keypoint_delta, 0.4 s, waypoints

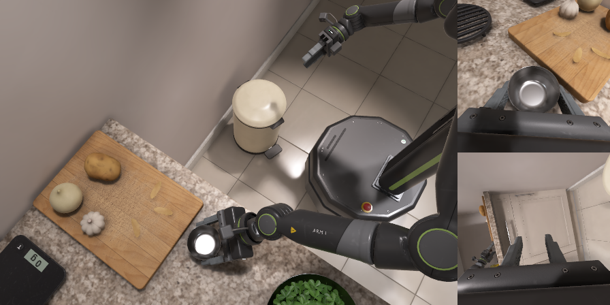R 240 1014 718, -76 34 -56, 28 94 20, 40. L -80 849 95, -75 64 -13, -17 0 99, 78. Camera 1784, -3 93 36, 100 3 0

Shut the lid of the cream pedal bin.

R500500500 L499499501496501518504501480
